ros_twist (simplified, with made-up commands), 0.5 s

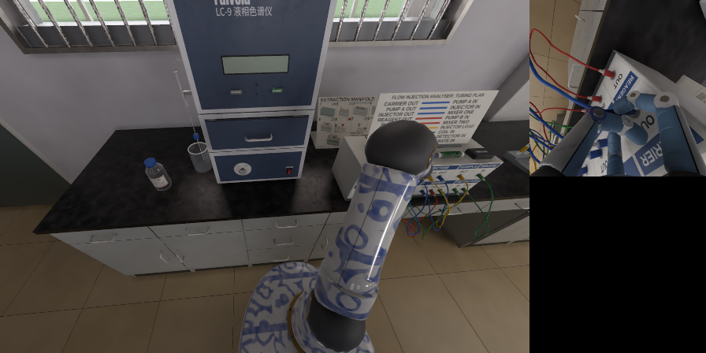R 484 -339 140, 46 -3 -89, 89 -6 46, 14, tips 0 29 100, 8 -2 123, -9 -1 123. Base. Head -5 47. Camera 18 144 746, 68 -6 -73, -9 -100 0

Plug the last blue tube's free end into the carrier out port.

twist: {linear: {x: 0.027, y: 0.004, z: 0.000}, angular: {x: 0.00, y: 0.00, z: 0.00}}
gripper: {position: 0.012}
thumb: {thumb_x: 0.000, thumb_y: -0.002, thumb_z: 0.001}
index: {index_x: 0.000, index_y: 0.000, index_z: 0.000}
middle: {middle_x: 0.000, middle_y: 0.000, middle_z: 0.000}
cmd_vel: {linear: {x: 0.000, y: 0.000}, angular: {z: 0.000}}
head: {pan: 0.00, tilt: 0.00}
